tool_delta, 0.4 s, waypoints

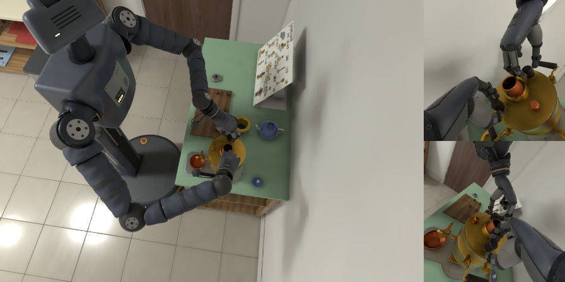R 72 1059 364, 6 98 19, 28 -20 94, 29, tips 15 25 124, 24 69 125, 6 69 126, -10 40 66, -21 39 59. L 90 1058 488, 18 98 -10, -87 21 44, 27, tips 14 -26 124, 24 -68 126, 6 -67 125, -10 -43 56, -22 -42 51. Base. Camera 1313, 1 92 40, 100 -1 0

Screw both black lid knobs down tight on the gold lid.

R499502499499511446499t500499500i500500500m500500500r500500500l500500499 L500500501500488446499t500500500i500499500m500500500r500502504l501502503 B500500500
